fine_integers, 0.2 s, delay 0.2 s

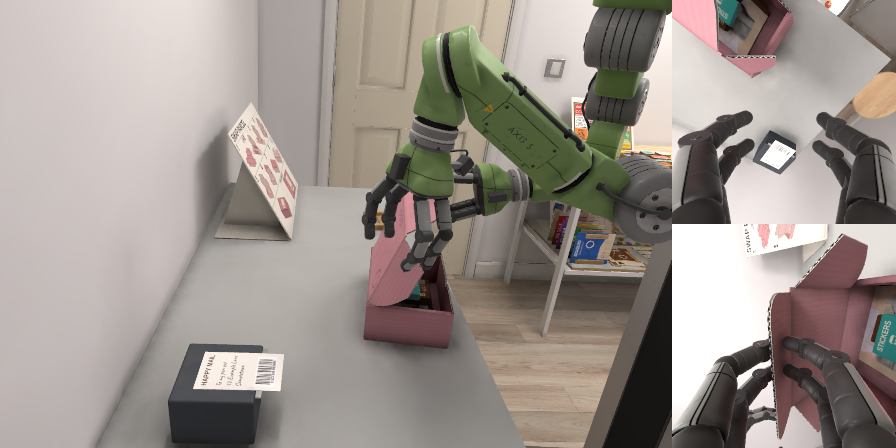R 436 -67 228, 97 -7 -24, -24 3 -97, 0, tips 18 -10 147, 18 5 145, -18 5 146, -18 -10 147. L 515 168 240, 16 -2 -99, -52 85 -11, 71, tips 19 44 147, 18 -43 146, -18 -43 147, -18 43 147. Base. Camera 615 801 543, -1 -92 -40, -100 -1 6
43642,-6657,22768,-13384,14506,-11253,0,1842,-1000,14712,1842,536,14534,-1842,541,14614,-1842,-1039,14680,51539,16841,24018,-8249,28718,-1010,7077,1892,4360,14684,1842,-4316,14649,-1842,-4350,14689,-1842,4324,14655,0,0,0

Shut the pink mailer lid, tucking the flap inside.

42934,-6565,19067,-13425,14532,-11264,433,1845,-1184,14611,1842,1014,14533,-1842,1000,14593,-1842,-1219,14557,51497,16884,24015,-8249,28716,-1018,7119,1890,4385,14685,1842,-4352,14650,-1842,-4385,14690,-1842,4314,14655,-5,11,3
